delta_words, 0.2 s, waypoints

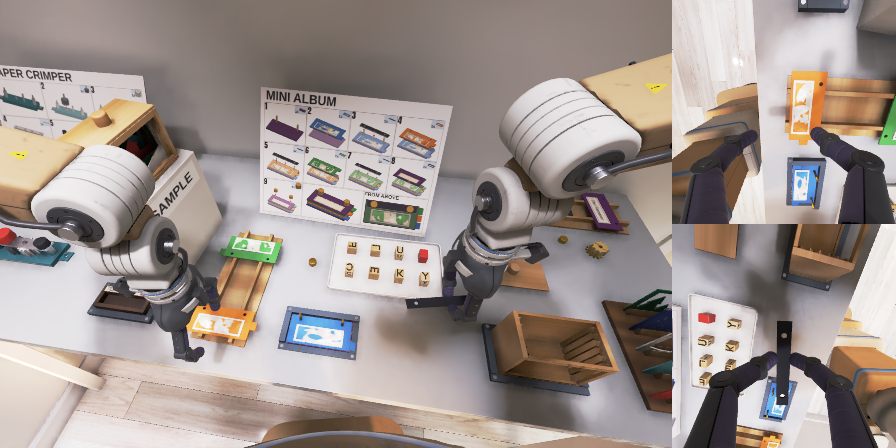R 185 458 218, 0 100 0, 5 0 -100, 12, tips 0 -15 146, 0 13 147. L -216 512 195, 0 100 0, 9 0 100, 61, tips 0 39 146, 0 -39 147. Base. Camera 609, 0 77 63, 100 0 0

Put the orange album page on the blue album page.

R right 0 tipaway 0 close 12t500506498i500493497 L right 0 ccw 1 open 1t500499500i500500500 B515520469
